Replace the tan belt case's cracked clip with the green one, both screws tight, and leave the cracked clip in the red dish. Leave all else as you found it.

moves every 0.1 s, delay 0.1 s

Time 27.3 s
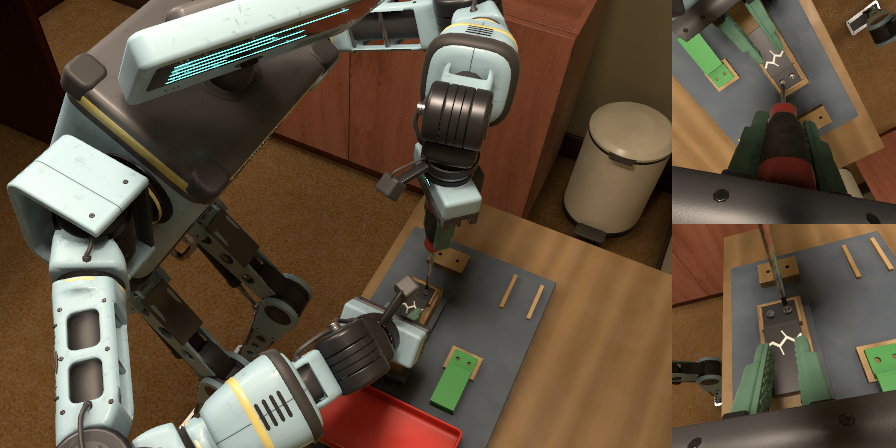C550 R522725395538561569588500452020e432695320 L531693404499600500484500599029e546657477

L501500499500560500500
L501499499500546500500
L501500499500522500500
L500500499500506500500
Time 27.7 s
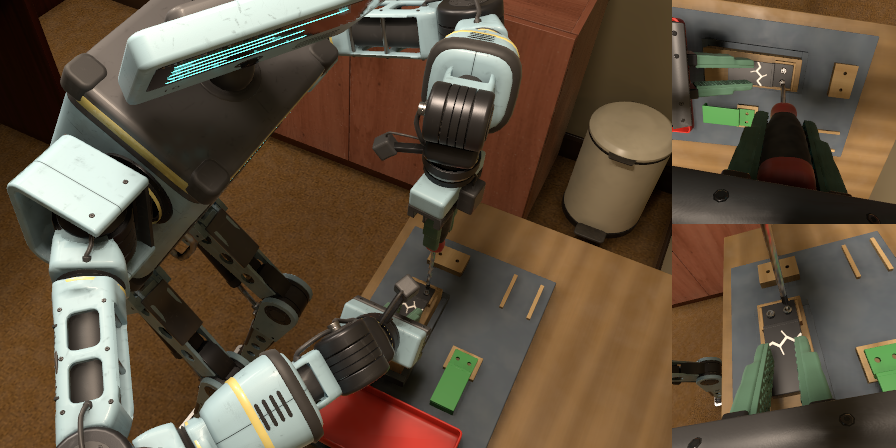C550 R522725395538561569588500452020e432695320 L532693403500600500561500579029e547661475

L500500500
hold
L500503500e500497503
L499509499e501498505
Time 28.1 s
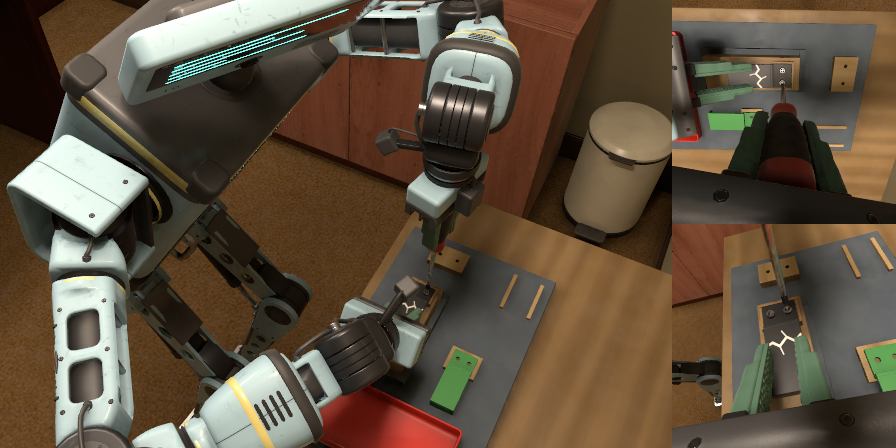C550 R522725395538561569588500452020e432695320 L532693403500600500565500576029e547661475

L499509500500491500500e500493505
L500505500500476500500e499491505
L500504500500460500500e500497502
L500503500500448501500
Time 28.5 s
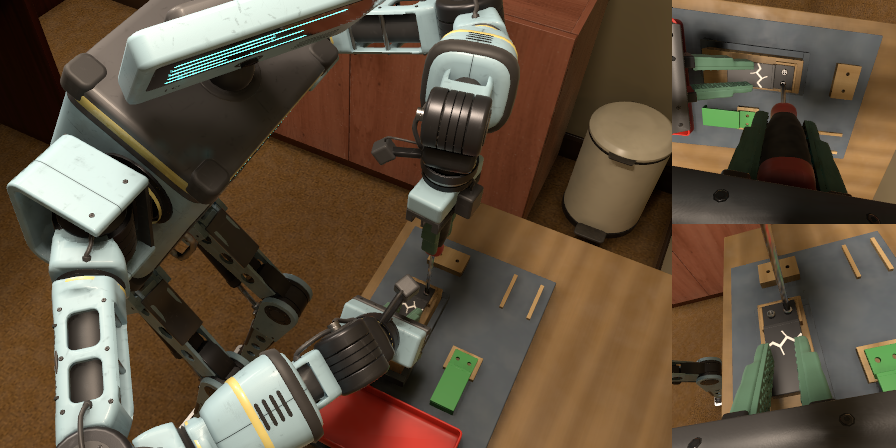C550 R522725395538561569588500452020e432695320 L531695403500600500557500582029e547658476

L499503500500442501500
L499503500500440500500
L499503500500440500500
L499504500500440501500e497490503
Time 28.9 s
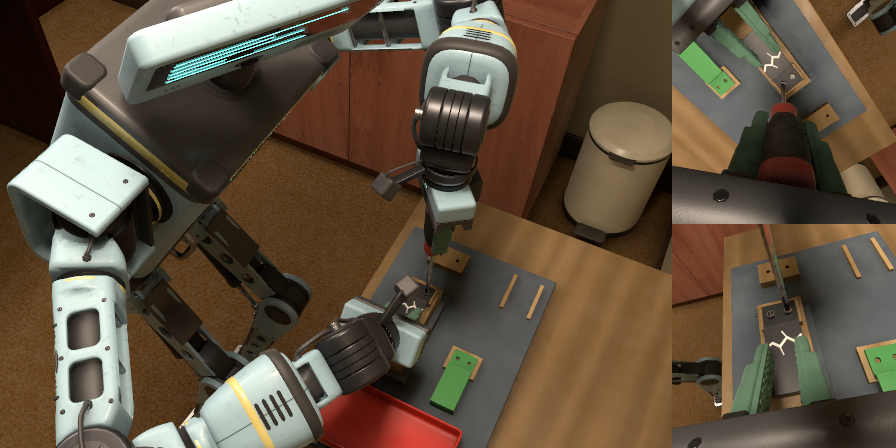C550 R522725395538561569588500452020e432695320 L531695403501600500473500596029e546656477

L499504499500440501500e495487502
L499504499501440501500
L499504498501440501500
L499504498500440500500
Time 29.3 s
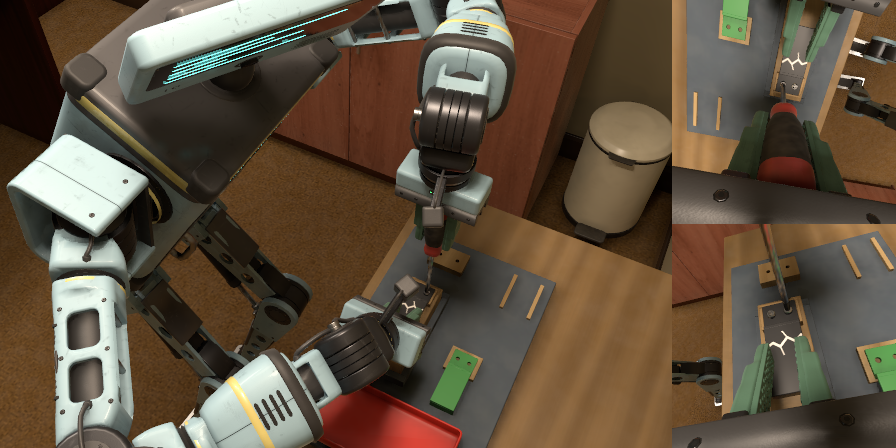C550 R522725395538561569588500452020e432695320 L531695403500600500408500539029e544651478

L499504499500440500500
L500504498500439500500e493488501
L500504498500439501500e491485501
L500504498500440501500
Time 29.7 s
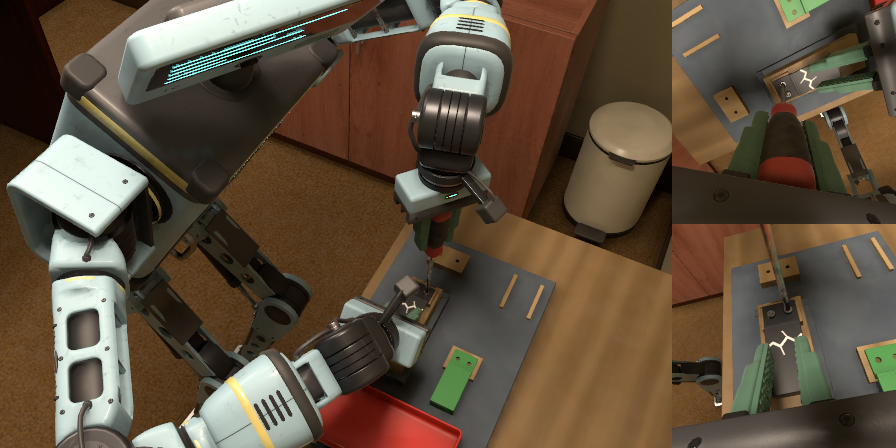C550 R522725395538561569588500452020e432695320 L530695403501600500407500462029e541645479

L500504498500440500500
L501504498501440500500
L501504498500440500500
L501504499500440500500e488485500
